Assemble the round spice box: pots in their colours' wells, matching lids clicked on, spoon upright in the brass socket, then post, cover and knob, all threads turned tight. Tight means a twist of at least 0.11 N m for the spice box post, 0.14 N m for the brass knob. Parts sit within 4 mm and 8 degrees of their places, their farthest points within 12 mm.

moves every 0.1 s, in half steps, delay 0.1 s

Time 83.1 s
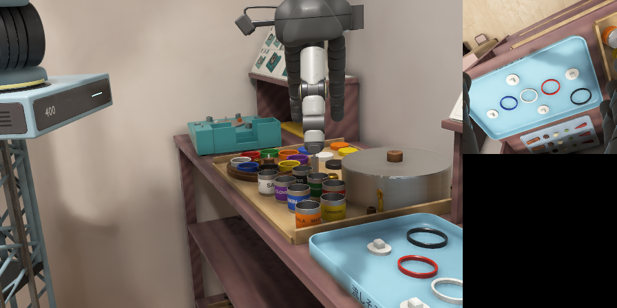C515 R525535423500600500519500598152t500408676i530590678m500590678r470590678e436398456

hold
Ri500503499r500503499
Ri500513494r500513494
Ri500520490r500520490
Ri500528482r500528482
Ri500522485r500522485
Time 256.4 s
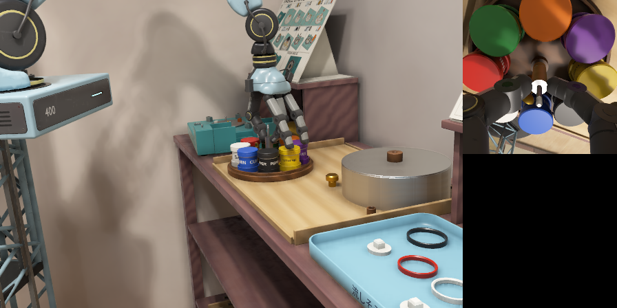C515 R517573571501600501557500418013t500480675i530595676m500517677r470600675e447411570

R499500502497604501500
R500500500498604499500
R500500500500602500500
R500500500500602500500
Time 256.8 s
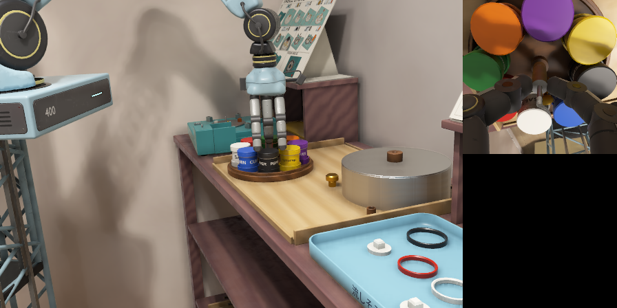C515 R517573571501600500486500401013t500480675i530595676m500517677r470600675e442417582

R500500500500600500500
R500500500500598500500e476532549
R500502500500596500500
R500500500500596500500
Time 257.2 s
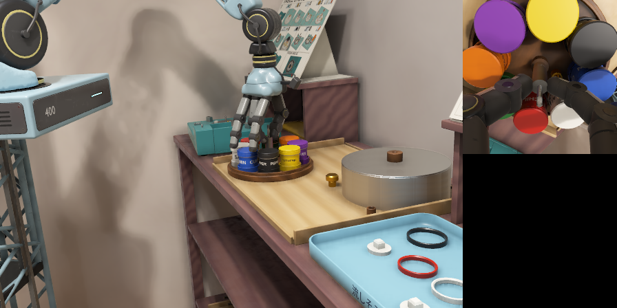C515 R517573571500600500425501434013t500480675i530595676m500517677r470600675e437422591

R498500499500596500500
R500502500500594500500t500507497m500488495e480536539
R500500500500594500500t500501500m500499500
R498500499500586500500t500499500m500501500
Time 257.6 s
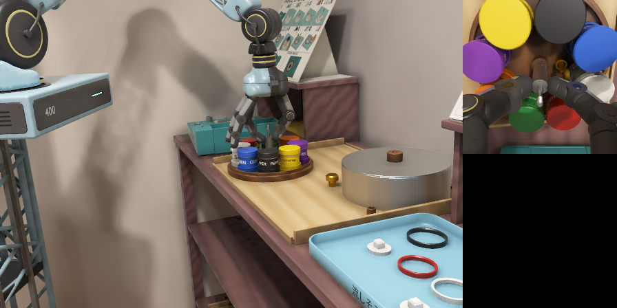C515 R517573571501600500400501496014t500480675i530595676m500518677r470600675e433429599

R498502499500556500500
Rt500499500
Rt500499500m500501500
Rt500497500m500502500
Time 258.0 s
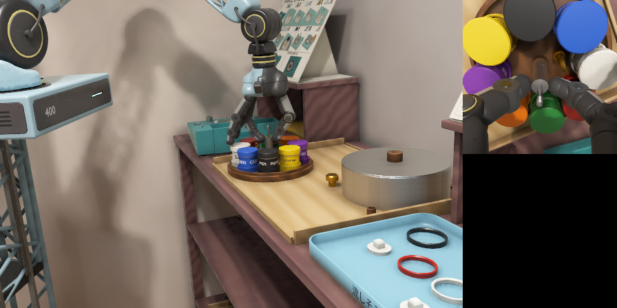C515 R517573571501600500404501529018t500478675i530595676m500519677r470600675e431433603

Rm500502500
hold
Ri500512494m500502500r500510494
Rt500498500i500517491m500502500r500515491
Ri500517490m500502501r500519487
Ri500516489m500502501r500516488
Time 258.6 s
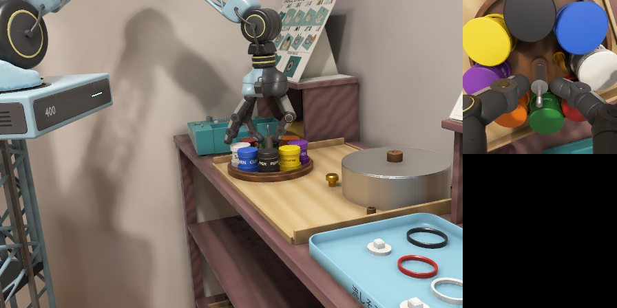C515 R517574571501600500404501529023t500476675i530604672m500522677r470607671e431433603

Rt500499501i500514489r500506495
Ri500511491r500505496
R499494497500492500500r500505496
R499484497500478500500i500503497
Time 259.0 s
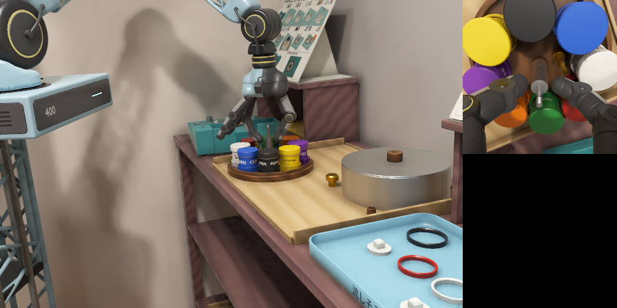C515 R517574571501600500404501528026t500474676i530621660m500524678r470618663e431433603

R500482500500460500500i500502499r500505496e499482487
R500490500499444502500r500504496
R500498500499430502500
R501500498500418500500
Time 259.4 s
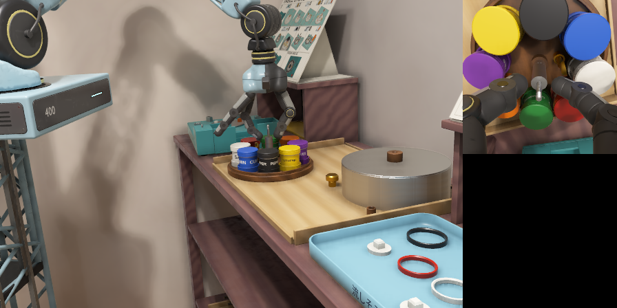C515 R516571571500600500400500503027t500474676i530626656m500524678r470623659e431430600

R501500498500408500500r500501499e518468464
R500498500500402500500
R500500500500402500500
R500498500500402500500e519470458
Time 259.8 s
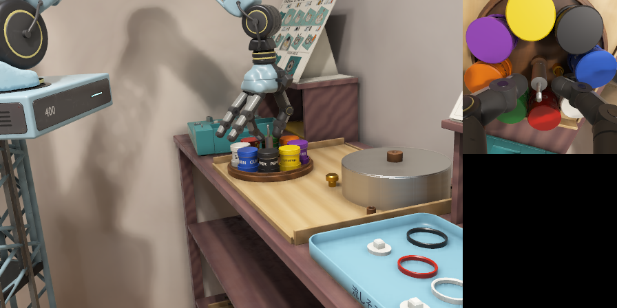C515 R517571571500600500418500443027t500474676i530625657m500524678r470625657e435423593

R500498500500400500500
R499500502500400500500
R501500498500398500500
R500500500500398500500e523476456
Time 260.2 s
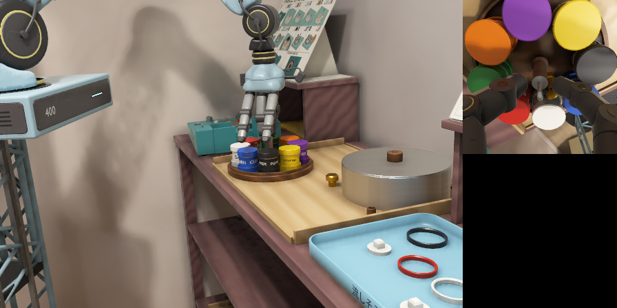C515 R517571571501600500475500403027t500474676i530625657m500524678r470625657e439417583

R499498502502396501500
R499500502499396502500
R501498498500394500500
R500500500500392500500
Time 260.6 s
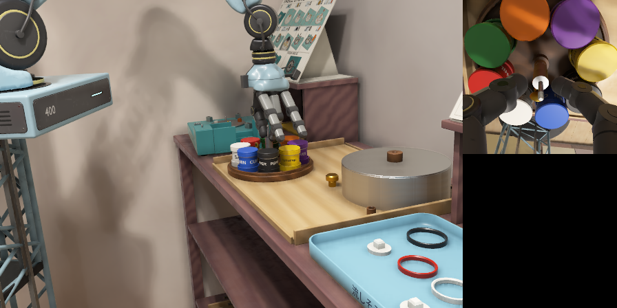C515 R517571571501600500538500408027t500474676i530625657m500524678r470625657e444412574

R498498499502390501500e523484448
R498500499501388503500
R500500500500388500500
R500498500500386500500
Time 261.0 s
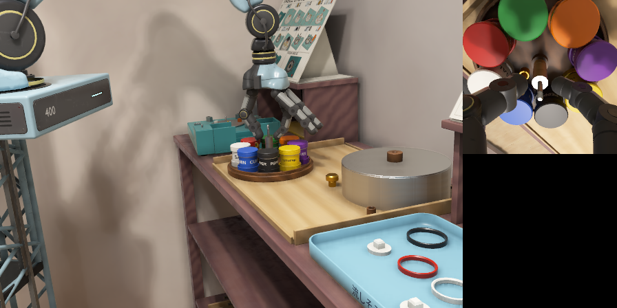C515 R517571571500600500596500471027t500474676i530625657m500524678r470625657e449409564

R498500499500386500500
R498500499500386500500
R498500499502386501500
R498498499501386503500
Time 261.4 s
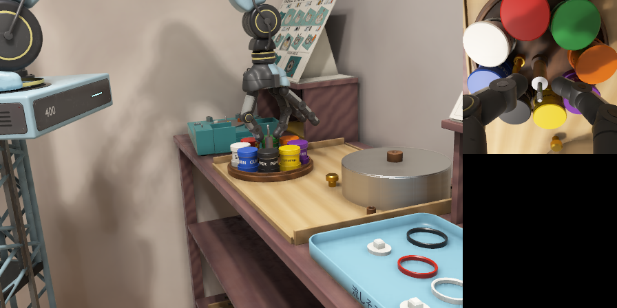C515 R517571571501600500587499550027t500474676i530625657m500524678r470625657e454406553

R501500498500388500500
R500500500500388500500e522500455
R498500499500386500500
R498500499500386500500
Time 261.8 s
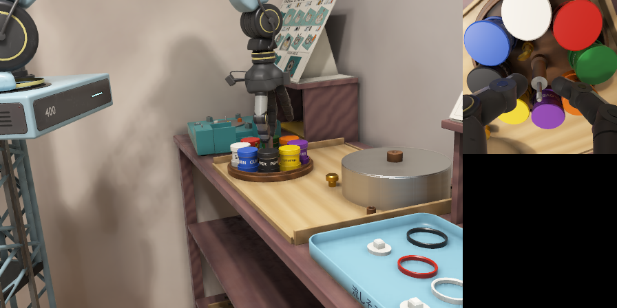C515 R517571571501600500524500597027t500474676i530625657m500524678r470625657e459406542

R499500497500386500500
R501500498501386503500
R501500498501386503500e525510449
R501500498500388500500
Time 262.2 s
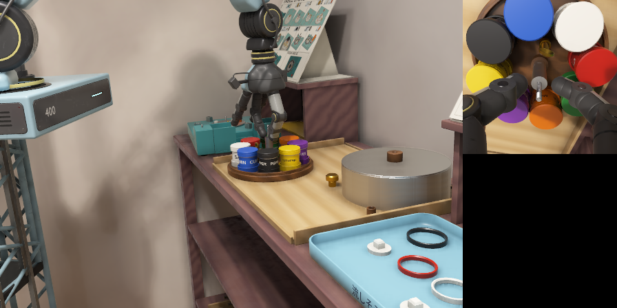C515 R516571571501600500445500583027t500474676i530625657m500524678r470625657e464407531

R499500502500388500500
R500500500500390500500
R501500498502404501500
R500500500502424501500t500501500m500499500
